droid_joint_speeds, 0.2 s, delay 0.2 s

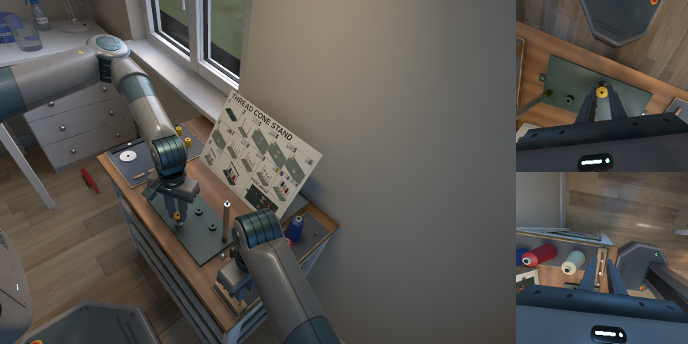R joints 82 55 -85 129 -94 91 -19, 470 -260 132, 0 1 -100, -100 -5 0, 22. L joints 91 23 -106 120 -98 76 130, 471 53 67, 0 0 -100, -53 84 0, 25. Torso joints 662. Base. Camera 269 -418 798, 52 46 -72, 75 -64 13

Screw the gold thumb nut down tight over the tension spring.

[0.00, 0.00, 0.00, -0.01, 0.00, 0.00, 0.00, 0.82, 0.01, 0.00, 0.02, 0.00, 0.02, 0.01, -0.01, 0.99, 0.000, 0.000, 0.000, 0.00]
